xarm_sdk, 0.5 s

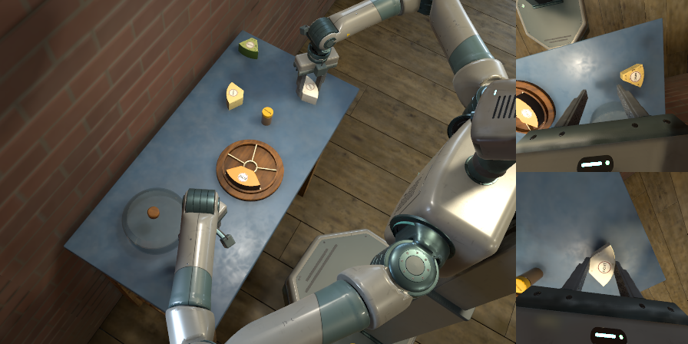R 555 -280 30, 0 0 -100, -57 -82 0, 57. L 491 354 85, 0 -1 -100, 1 100 -1, 72. Camera 232 623 1255, 20 -40 -89, -81 -58 7
right.set_servo_cartesian([554.7, -280.3, 30.1, 180.0, 0.3, -34.9])
right.set_gripper_position(376)
left.set_servo_cartesian([491.1, 353.6, 85.0, -179.7, 0.1, 179.2])
left.set_gripper_position(476)

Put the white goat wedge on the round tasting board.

right.set_servo_cartesian([554.6, -279.6, 29.4, 179.9, 0.3, -34.9])
right.set_gripper_position(351)
left.set_servo_cartesian([475.3, 442.2, 72.2, -180.2, -0.1, 174.8])
